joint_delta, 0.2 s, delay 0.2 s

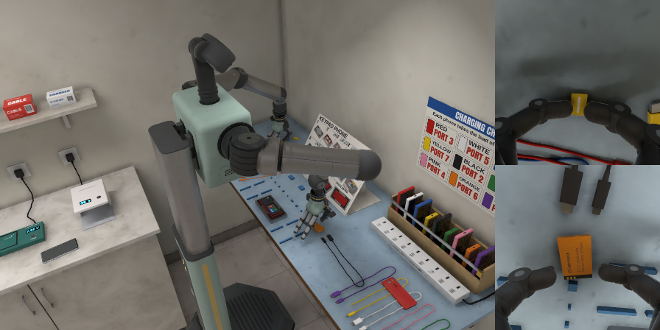R joints 82 33 -122 114 -58 -20 -24, 373 -155 881, -1 0 -100, -98 -21 1, 38, tips 0 -29 129, 23 103 129, 0 27 131, -23 100 131. L joints 78 43 -125 50 -50 18 -72, 577 503 854, 1 1 -100, 100 2 1, 9, tips 0 15 129, 23 -97 134, 0 -12 130, -23 -98 133. Torso joints 882. Base. Camera -286 -1141 2066, 29 75 -59, 90 -43 -10

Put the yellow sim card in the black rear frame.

R500500500500500500500501t500500500i500500500m500500500r500503497 L522519505534488485502491t500498499i500504503m500502499r500504503 B500500500
